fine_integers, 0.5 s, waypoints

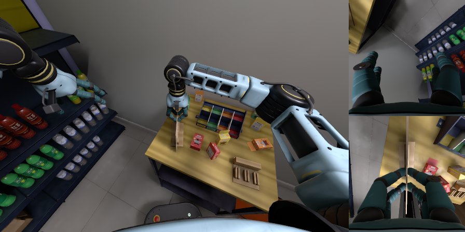R 479 -57 156, 0 -3 -100, -15 -99 3, 0, tips 19 -7 131, 19 7 132, -19 6 131, -19 -8 131. L 461 271 292, 34 3 -94, -20 98 -4, 112, tips 19 66 131, 19 -66 131, -19 -66 131, -19 66 131. Base. Camera 131 -7 575, 64 -7 -77, -10 -99 0
47880,-5723,15595,31065,-2362,-44,0,1864,-697,13123,1857,684,13155,-1857,617,13146,-1857,-798,13082,46064,27143,29183,-2923,27783,-105,11170,1857,6610,13104,1857,-6608,13104,-1857,-6611,13103,-1857,6614,13101,0,0,0

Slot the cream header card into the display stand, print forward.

47900,-5804,17277,31103,-2375,-29,17,1864,208,12723,1857,-701,12484,-1857,-702,12507,-1857,231,12582,46079,27139,29180,-2960,27757,-298,11170,1857,6612,13103,1857,-6616,13100,-1857,-6616,13100,-1857,6616,13100,59,2,-1
